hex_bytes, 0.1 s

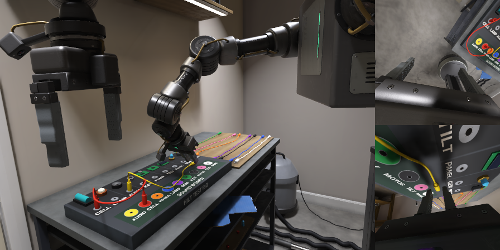R 0 299 865, 37 78 51, -81 0 59, 25. L -137 79 320, 0 100 0, 25 0 97, 110. Base. Camera 364, -1 19 98, 100 5 0

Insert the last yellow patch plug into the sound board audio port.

8148008188037F8805C4C800800800800800800000800800800
